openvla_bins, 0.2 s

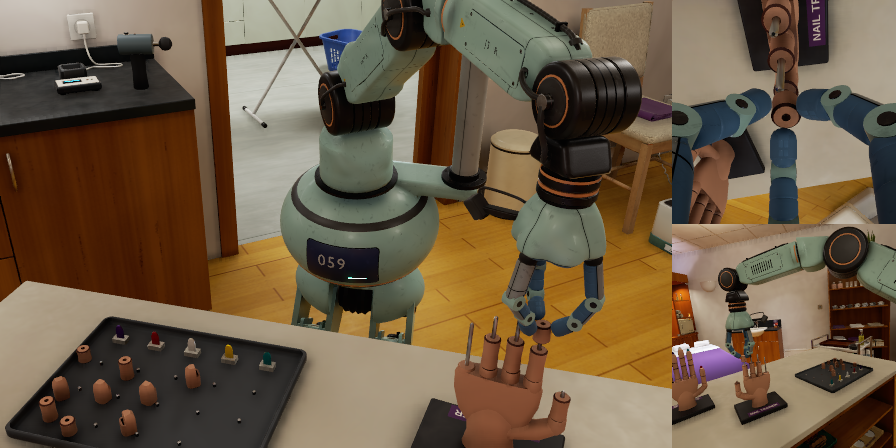R 228 104 763, -2 88 47, 87 -22 45, 20, tips 0 -18 147, 15 9 146, -16 9 146. Base. Camera 684, 1 -88 -48

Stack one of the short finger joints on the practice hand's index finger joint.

110 112 120 128 130 129 56 128 127 128 130 129 128 126 129 128 128 128 128
